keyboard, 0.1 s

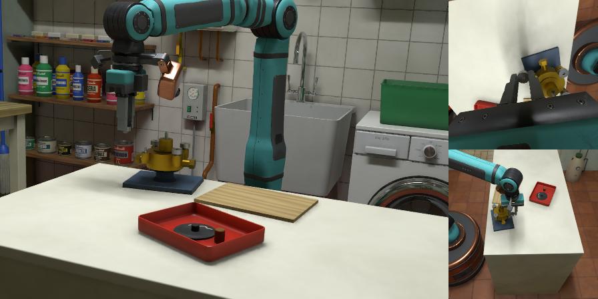R -210 204 1193, 0 100 0, 26 0 97, 21. Camera 351, 1 21 98, 100 -6 0

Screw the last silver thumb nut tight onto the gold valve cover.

> d12 f5 w2 q11 x21
